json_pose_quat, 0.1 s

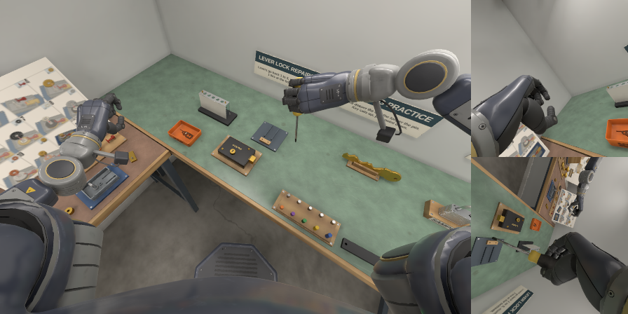R 490 -142 312, 78 16 -61, -31 94 -15, 25, tips 15 26 124, 21 65 126, 4 66 125, -13 64 121, -28 62 109. L 478 363 251, 76 4 -64, -64 -3 -77, 6, tips 18 -32 107, 18 -62 108, 7 -43 74, -10 -40 66, -21 -39 60. Base. Head 3 58. Camera 101 4 637, 53 3 -85, 5 -100 0
{"right": {"position": [0.490, -0.142, 0.312], "rotation": [0.442, -0.177, 0.879, 0.003], "gripper": 0.025, "thumb": [0.015, 0.026, 0.124], "index": [0.021, 0.065, 0.126], "middle": [0.004, 0.066, 0.125], "ring": [-0.013, 0.064, 0.121], "little": [-0.028, 0.062, 0.109]}, "left": {"position": [0.478, 0.363, 0.251], "rotation": [0.305, -0.657, 0.625, -0.292], "gripper": 0.006, "thumb": [0.018, -0.032, 0.107], "index": [0.018, -0.062, 0.108], "middle": [0.007, -0.043, 0.074], "ring": [-0.010, -0.040, 0.066], "little": [-0.021, -0.039, 0.060]}, "base": [0.000, 0.000, 0.000], "head": [0.054, 1.012]}

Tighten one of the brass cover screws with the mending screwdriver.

{"right": {"position": [0.489, -0.101, 0.315], "rotation": [0.519, -0.201, 0.828, 0.074], "gripper": 0.010, "thumb": [0.015, 0.060, 0.111], "index": [0.020, 0.044, 0.118], "middle": [0.004, 0.057, 0.122], "ring": [-0.012, 0.061, 0.120], "little": [-0.027, 0.060, 0.109]}, "left": {"position": [0.478, 0.363, 0.250], "middle": [0.007, -0.044, 0.074]}}
